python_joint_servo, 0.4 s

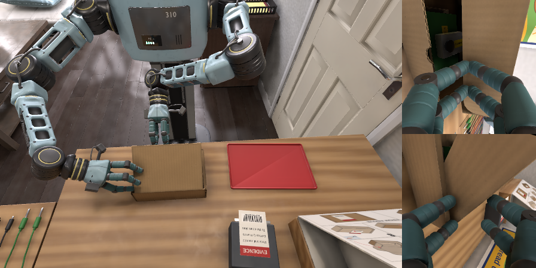R joints 69 41 -83 68 135 -61 -85, 557 -100 901, -1 83 -56, 0 56 83, 37, tips 19 -23 129, 19 30 131, -19 24 130, -19 -23 129. L joints 92 6 -117 118 27 -96 -57, 448 -23 922, 85 0 -53, 53 0 85, 0, tips 19 5 130, 19 -5 130, -19 -6 131, -19 4 130. Torso joints 685. Base. Camera 836 86 1478, -61 4 -79, 6 100 0
right.servo_j([1.205, 0.710, -1.449, 1.186, 2.358, -1.059, -1.477])
right.gripper.move(0.037)
right.move_thumb(0.019, -0.023, 0.129)
right.move_index(0.019, 0.030, 0.131)
right.move_middle(-0.019, 0.024, 0.130)
right.move_ring(-0.019, -0.023, 0.129)
left.servo_j([1.601, 0.106, -2.040, 2.056, 0.474, -1.670, -0.993])
left.gripper.move(0.000)
left.move_thumb(0.019, 0.005, 0.130)
left.move_index(0.019, -0.005, 0.130)
left.move_middle(-0.019, -0.006, 0.131)
left.move_ring(-0.019, 0.004, 0.130)
torso.move(0.685)
base.move(0.000, 0.000, 0.000)

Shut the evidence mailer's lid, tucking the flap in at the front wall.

right.servo_j([1.380, 0.695, -1.589, 1.277, 2.117, -1.070, -1.204])
right.gripper.move(0.040)
right.move_thumb(0.019, -0.030, 0.130)
right.move_index(0.019, 0.026, 0.131)
right.move_middle(-0.019, 0.027, 0.131)
right.move_ring(-0.019, -0.030, 0.131)
left.servo_j([1.580, 0.104, -2.050, 2.048, 0.471, -1.657, -0.986])
left.gripper.move(0.011)
left.move_thumb(0.019, 0.014, 0.131)
left.move_index(0.019, -0.014, 0.131)
left.move_middle(-0.019, -0.014, 0.131)
left.move_ring(-0.019, 0.014, 0.131)
base.move(0.000, 0.000, 0.001)
